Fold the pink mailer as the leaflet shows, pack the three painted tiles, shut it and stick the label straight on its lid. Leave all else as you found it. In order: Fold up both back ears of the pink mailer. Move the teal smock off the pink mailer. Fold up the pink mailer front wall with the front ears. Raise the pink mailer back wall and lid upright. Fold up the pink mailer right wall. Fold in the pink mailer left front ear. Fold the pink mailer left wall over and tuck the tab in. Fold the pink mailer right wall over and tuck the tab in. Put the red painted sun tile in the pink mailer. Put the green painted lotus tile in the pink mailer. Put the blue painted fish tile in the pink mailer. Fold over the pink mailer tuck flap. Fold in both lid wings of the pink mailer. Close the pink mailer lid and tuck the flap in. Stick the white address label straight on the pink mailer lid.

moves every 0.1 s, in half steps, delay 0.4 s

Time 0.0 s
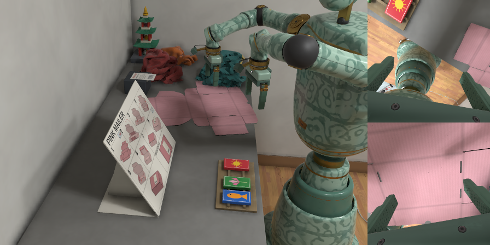C530 R533685666500600500478500598110e591622708 L565662568500600500478500597110e577589498

hold
R500492500 L502492499e506482505
R502478499e504486499 L502478499e516454510
R503462501e506474500 L503462501e521432514
R503452501e506468498 L504450501e523426514
R502446499e504466499 L502446499e522428510
R501450497e504466499 L499450498e519436509
R499460498e501468497 L497460499e516446510
R500474500e501476497 L500474500e509460508
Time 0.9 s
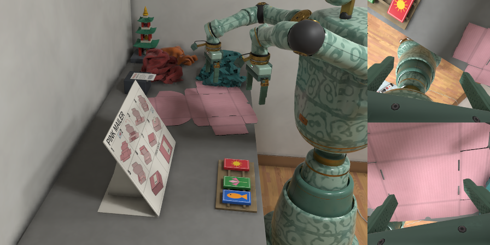C530 R533677666500600500478500597110e591616708 L565654568500600500478500597110e581576501

R500488500 Le504478507
R500498500
hold
hold
hold
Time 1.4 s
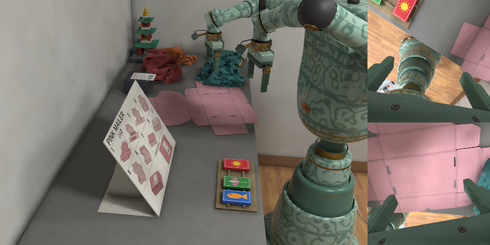C530 R533668666500600500478500597110e592609707 L565646568501600500478500597110e584563503

R496478459
R491460417
R488454401
R489454403
R490454405
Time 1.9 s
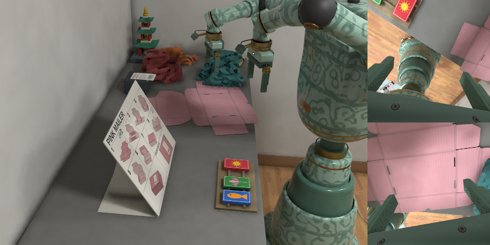C530 R532667663500600500478500597110e590611706 L565646568500600500478500597110e584563503

R490454405
R489454403
R489458409
R494474445
R501490483
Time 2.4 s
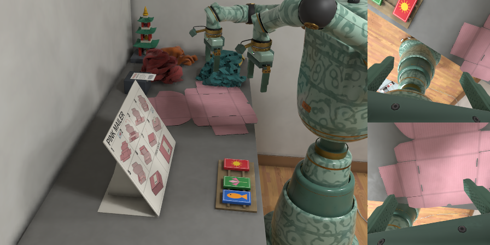C530 R529655637500600500477500597110e572616692 L565646568500600500478500597110e584563503

hold
hold
R500500500 B500499499
B502494491
B504485475
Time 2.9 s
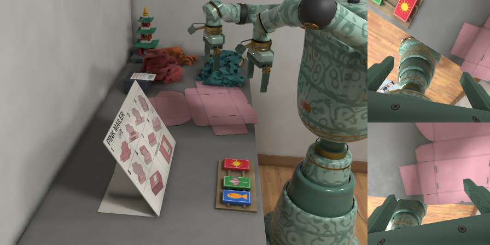C530 R528649624500600500477500597110e563614684 L565646568500600500478500597110e584563503

B506474459
B508466446
B510460438
B510458435
B509460437
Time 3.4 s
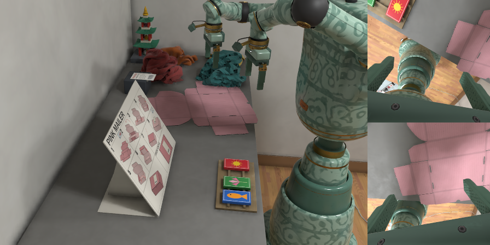C530 R529649638500600500484500599110e568614696 L561646579500600501485499599110e576563514

B508464444
B507472456
B505482471
hold
hold
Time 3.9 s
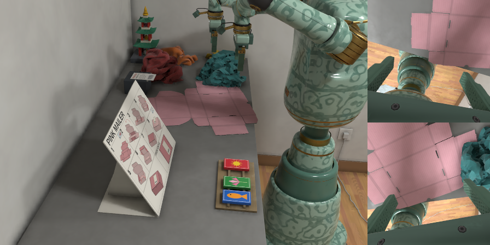C530 R536649686500600499507501600110e588614732 L555646621501600500508500600110e554563553

hold
hold
hold
hold
hold
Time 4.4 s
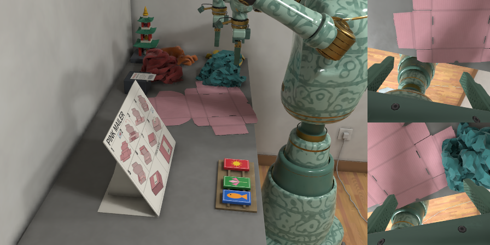C530 R540649694500600500513500599110e593614739 L555646629501600500513500599110e550563562

R481534508499496504460 L481536481499496504460
R463568522501490510460 L461576468499490511460
R456582526500488513460 L451590463502488512460
R455582524500490513500 L452588460502490512460
R457580524502490514500e512568477 L456586459500490513460
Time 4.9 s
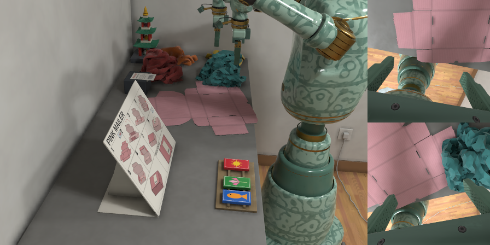C530 R538652696499600500511500599110e593616738 L553649628499600500511500599101e550565562

R457580524502488514460 L455586462500490513482
R455582524500488515460 L453586462500490513500
R455582524500490515460 L452586460500488515500
R457580524502490514479 L454586460500488515500e484580467
R457580524502488514500 L454586460500490513500e485604452
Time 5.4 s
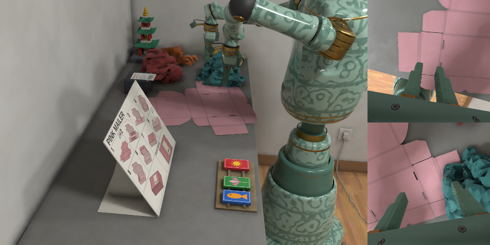C530 R526674702489599499500501600064e596634733 L541673617489599499501501600014e544577558

R455580524500488515500 L454588458500490513500e494606454
R459576523500490515500 L457582463500490513500e501592464
R475544514501494510500 L474548477501494510500
R493514504 L491514492
hold
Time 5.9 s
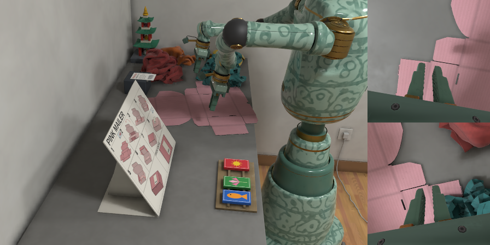C530 R514697709479598497490501599014e596644725 L528698607478598497491501600014e541600550

hold
L500500500
hold
hold
L501498502
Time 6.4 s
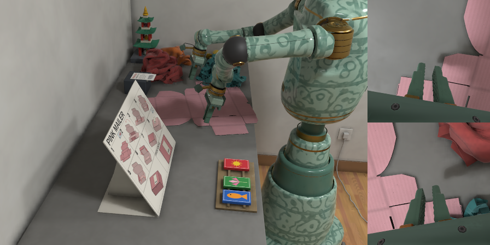C530 R510703711475597497487500599014e596647723 L525704604474597497488500599014e541607547

hold
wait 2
R499534498 L503532503
R501564496 L504562505e508558512
R501560496 L504556505e510560505
R501536497 L503534501500500500500e508538500
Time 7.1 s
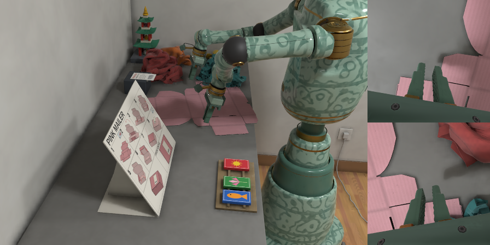C530 R510703711474597497487500599014e596647723 L524704604474597497488500599014e541607548

R504516499 L502516499e506522498
hold
hold
hold
R506506492 L502506508
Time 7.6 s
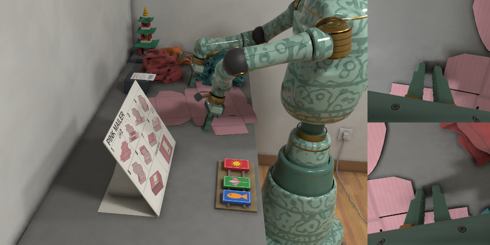C530 R510713710474596497487500599014e595650719 L525714605474596497488500599014e543618549

R508500485 L503502516
R509500482 L503500518
R505498488 L500500515
R502494493 L500496508
R500490492 L500490508
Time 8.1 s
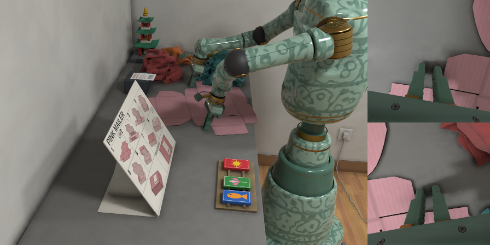C530 R510713709474596497487500599013e596650720 L525714606474597497488500599013e543618550

R500484492 L500482508
R501478489 L501476510
R500472487 L500472513
R502468485 L500468515
R502466479 L498464521
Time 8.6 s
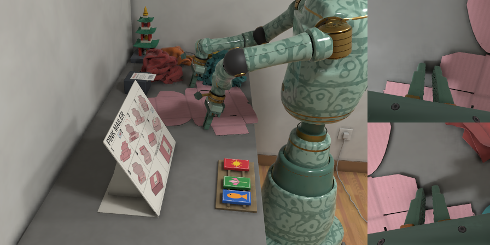C530 R511712708474597498488499599013e596650720 L525713607474597496488501599013e543617551

R502466474 L499464525
R503468470 L499466530
R504470465498500501509 L498470534502500499509
R504474465 L498474534
R504484465497500499509 L499480536502500499509
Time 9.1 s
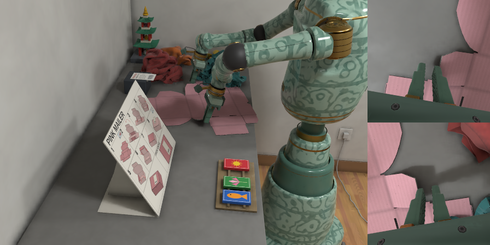C530 R512704705474597498487499599013e596648722 L525705610474597496488501599013e542612552

R503488468 L495486533
R503492468500500500509 L497494530501500502509
R503504470 L498504528
R503514470 L499514530
R504518465 L498518534
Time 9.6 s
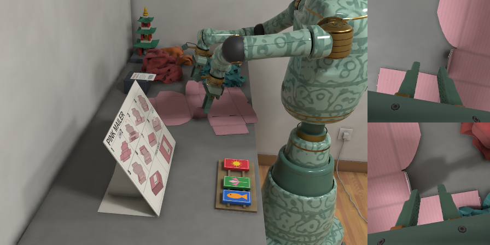C530 R513697697474597497488500599031e595648722 L524698619475597497488500599031e542609558

R505518461 L497518539
R505524463 L497524537
R506528465 L496528535
R504530474 L498530526
R504530480 L500530519
